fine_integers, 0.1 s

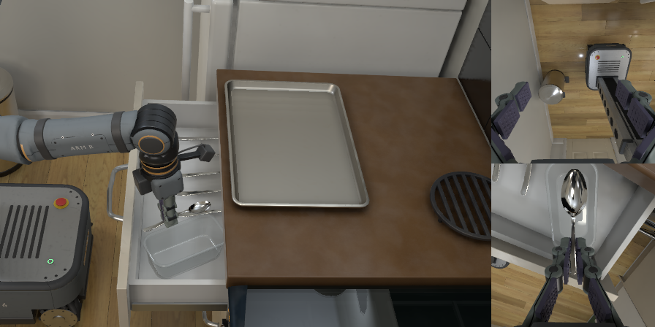R 495 -506 152, 11 6 -99, 41 -91 -1, 6. L 402 336 386, 0 0 -100, 0 -100 0, 106. Camera 503 -1301 1077, 11 71 -70, 99 -6 9
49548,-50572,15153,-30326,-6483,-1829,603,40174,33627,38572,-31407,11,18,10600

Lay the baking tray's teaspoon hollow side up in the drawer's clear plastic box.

49586,-50563,13114,-30246,-7164,-1831,0,40221,33644,38543,-31411,12,9,10600
